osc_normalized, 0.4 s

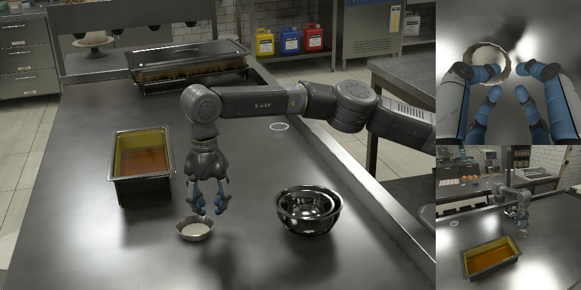R 652 -97 71, 0 0 -100, -60 80 0, 34, tips 0 -25 147, 25 0 147, 0 25 147, -25 0 146. Camera 775 889 684, -14 -90 -42, -98 18 -7

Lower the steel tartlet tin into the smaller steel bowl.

[0.007, 0.009, -0.216, 0.000, 0.000, 0.000, 0.73, 0.000, 0.027, -0.004, -0.045, 0.000, -0.019, -0.004, -0.047, -0.019, 0.033, 0.003, -0.010]
